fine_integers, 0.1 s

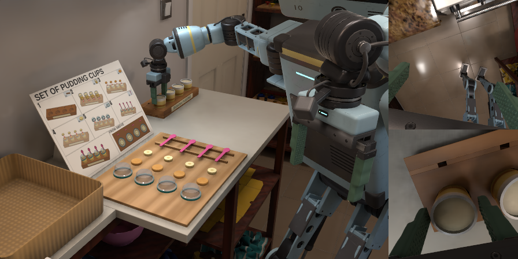R 257 -732 928, -2 -1 -100, -86 -51 2, 64. L 507 362 1224, 0 0 -100, 0 -100 0, 110. Base. Camera 970 736 1560, -47 -77 -43, -86 51 2
25664,-73239,92788,27163,-15423,-188,6364,50709,36196,122448,-31383,-22,35,11000,0,0,0

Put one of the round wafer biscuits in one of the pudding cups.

25820,-72551,95634,27161,-15423,-174,6364,50702,36208,122456,-31384,-22,31,11000,-13,0,-1
